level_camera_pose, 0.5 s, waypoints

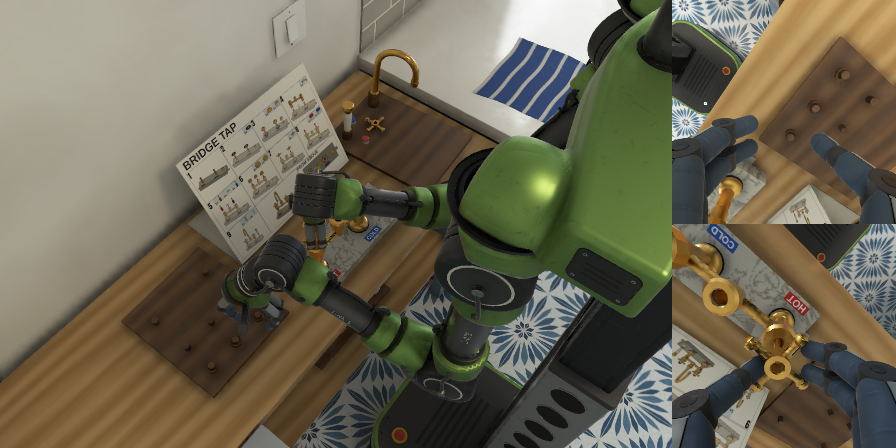R -47 1070 707, 1 100 0, 13 0 -99, 28, tips 0 -23 145, 12 23 146, -12 22 147. L -165 1089 517, 0 100 0, -100 0 9, 46, tips 0 32 145, 12 -31 147, -12 -30 146. Base. Camera 1262, 0 83 56, 100 0 0
R488767427501600500513500401028t500500500i500500500m500500500 L459772379500600500400500509046t500500500i500500500m500500500 B500500500

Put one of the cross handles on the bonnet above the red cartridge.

R488773427501600501514501401013t500510497i500491497m500491497 Lm500499500
